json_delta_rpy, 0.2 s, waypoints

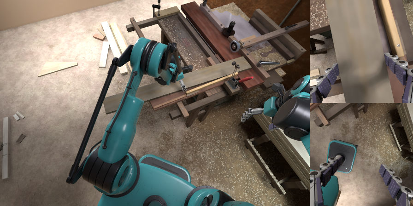R 399 -268 1137, 2 1 -100, 5 -100 -1, 95. L 664 94 854, 21 -24 -95, -75 -66 0, 104. Camera 34 23 1766, 42 17 -89, 37 -93 0

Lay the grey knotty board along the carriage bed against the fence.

{"right": {"position": {"x": 61.6, "y": 2.1, "z": -10.6}, "rotation": {"roll": 1.1, "pitch": -3.3, "yaw": 8.0}, "grip": 0.69}, "left": {"position": {"x": 6.6, "y": -6.5, "z": -0.6}, "rotation": {"roll": -0.2, "pitch": -0.3, "yaw": -0.2}, "grip": 1.00}}
